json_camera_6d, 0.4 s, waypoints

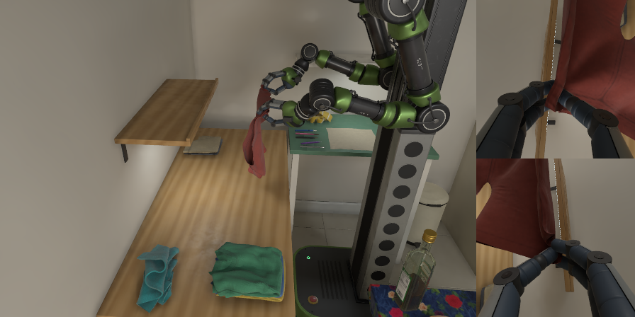R 114 -296 1438, -89 37 -26, -22 -85 -48, 0, tips 0 -6 145, 12 3 146, -12 5 146. L 87 -160 1207, -79 -14 59, 21 85 48, 0, tips 0 8 146, 12 -5 147, -12 -4 148. Base. Camera 891, -1 -86 -51
{"right": {"position": [0.114, -0.296, 1.438], "rotation": [0.400, 0.372, -0.838, -0.217, -0.850, -0.481], "gripper": 0.000, "thumb": [0.000, -0.006, 0.145], "index": [0.012, 0.003, 0.146], "middle": [-0.012, 0.005, 0.146]}, "left": {"position": [0.087, -0.160, 1.207], "rotation": [0.572, -0.504, 0.647, 0.209, 0.853, 0.479], "gripper": 0.000, "thumb": [0.000, 0.008, 0.146], "index": [0.012, -0.005, 0.147], "middle": [-0.012, -0.004, 0.148]}, "base": [0.000, 0.000, 0.000]}

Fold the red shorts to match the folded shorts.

{"right": {"position": [0.143, -0.296, 1.436], "rotation": [0.404, 0.385, -0.830, -0.184, -0.855, -0.486], "gripper": 0.000, "thumb": [0.000, 0.017, 0.131], "index": [0.012, -0.016, 0.136], "middle": [-0.012, -0.013, 0.136]}, "left": {"position": [0.117, -0.159, 1.205], "rotation": [0.574, -0.493, 0.653, 0.190, 0.857, 0.479], "gripper": 0.000, "thumb": [0.000, -0.019, 0.130], "index": [0.012, 0.016, 0.136], "middle": [-0.012, 0.019, 0.135]}, "base": [0.000, 0.000, 0.000]}
